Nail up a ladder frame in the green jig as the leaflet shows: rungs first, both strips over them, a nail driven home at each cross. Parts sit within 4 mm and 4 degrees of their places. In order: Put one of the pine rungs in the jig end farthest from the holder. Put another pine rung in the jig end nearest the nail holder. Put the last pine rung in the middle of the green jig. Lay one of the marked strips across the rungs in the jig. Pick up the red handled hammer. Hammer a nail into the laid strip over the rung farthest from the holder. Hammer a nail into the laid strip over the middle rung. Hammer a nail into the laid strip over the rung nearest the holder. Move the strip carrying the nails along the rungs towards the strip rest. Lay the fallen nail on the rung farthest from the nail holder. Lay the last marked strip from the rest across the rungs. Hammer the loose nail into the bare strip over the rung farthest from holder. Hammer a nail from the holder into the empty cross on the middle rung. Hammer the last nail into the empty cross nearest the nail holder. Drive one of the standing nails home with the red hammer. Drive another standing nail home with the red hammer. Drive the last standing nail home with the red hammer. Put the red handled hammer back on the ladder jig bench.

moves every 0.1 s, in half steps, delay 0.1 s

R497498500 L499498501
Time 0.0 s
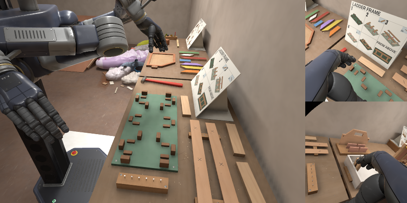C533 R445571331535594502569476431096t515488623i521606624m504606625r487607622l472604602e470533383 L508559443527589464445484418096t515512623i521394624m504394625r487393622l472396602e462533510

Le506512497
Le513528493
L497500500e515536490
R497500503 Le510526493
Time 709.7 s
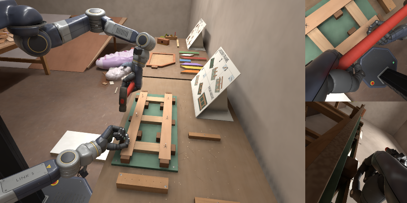C533 R482630377597516519481493598000t518540606i519551608m506544567r490542559l479541554e383617288 L467599418418555486444426536000t535435602i521458564m506460564r490463560l478466557e433538481

R500500497r500500501
R500502497 Ll500493491
Li499499496
R497502497i500498499m500500501 Lm499499498
R497504500t499501500l500499501
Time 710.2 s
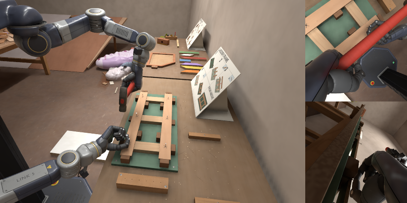C533 R482631377597516520481493598000t518540606i519551608m506544567r490541560l478541555e382617288 L467599418418555486444426536000t535435602i521458564m506460564r490463560l478466557e433538481

R497504500m500500502r500500501 Lr500493492
R497504500t500501500
R499506499i500499499l501500501
R497506497m500500501r500499501 Lm500499498
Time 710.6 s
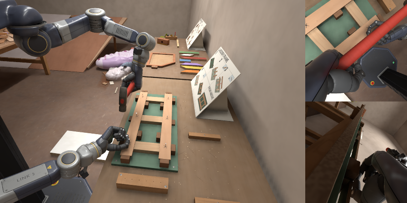C533 R482632378597516519481493598000t516540606i519552608m506544569r490541561l478540555e381618290 L467599418418555486444426536000t535435602i520458564m505460564r490463560l478466557e433538481

R497504497
Rm500500501r500500501
R499502499m500500501l500500501 Li500499496
R499502499 Lm501499498
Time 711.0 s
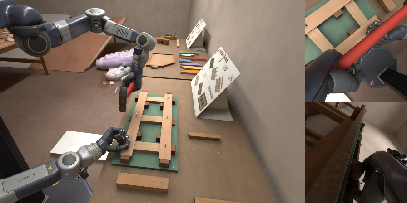C533 R482633377597516519481493598000t517540606i519552608m506544570r490541562l479540556e380618291 L467599418418555486444426536000t535435602i520458564m505460564r490463560l478466557e433538481

R497502497
Rm500500501
Ll499493491
hold
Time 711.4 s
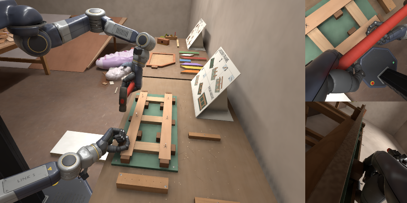C533 R482633377597516519481493598000t517540606i519552608m506543570r490541563l479540557e380619291 L467599418418555486444426536000t535435602i520458564m506460564r490463560l478466557e433538481

Rr500500501
Li501499497m499499498r499493492
hold
Ri501497498r500500499
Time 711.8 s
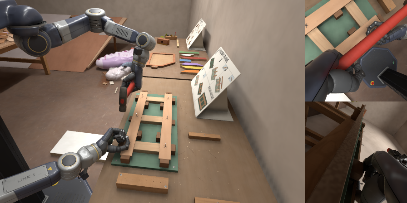C533 R482633377597516519481493598000t517540606i519552608m506543571r490541563l479540557e380619291 L467599418418555486444426536000t535435602i521458564m506460564r490463560l478466557e433538481

Rt501502499m500500499r500500498l500500499
Rm500500498r499500497l500500498 Li500499496
Rm500500497l500500498 Ll500493490
Rr500501498l500501498 Li499499496m500498498
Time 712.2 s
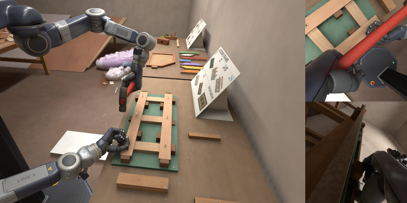C533 R482633377597516519481493598000t517540606i520552608m507543570r490541561l478540556e380619291 L467599418418555486444426536000t535435602i521458564m505460564r490463560l478466557e433538481

Rm500501498
hold
hold
L511494497m501499498
L524490495497500497500
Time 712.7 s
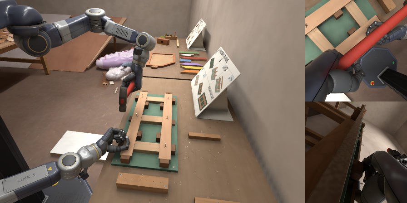C533 R482633377597516519481493598000t517540606i520552608m506544567r490542560l478541554e380619291 L468599418418555486444425536000t535435602i520458564m505460564r490463560l478466557e433538481

L518492495
L506496497499500499500
L499496499
Lm500499498
